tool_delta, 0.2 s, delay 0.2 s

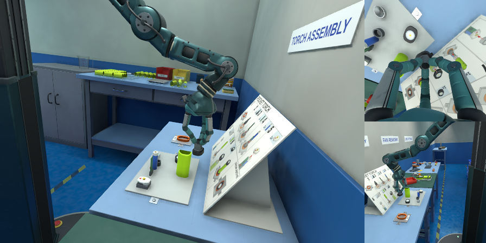R 86 257 610, 9 100 0, 99 -9 5, 15, tips 0 -16 153, 14 8 152, -13 8 152. Base. Camera 361, 3 31 95, 99 -11 0

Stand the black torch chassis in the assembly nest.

R540496506502501534485t500512495i487492493m514492492 B500500500
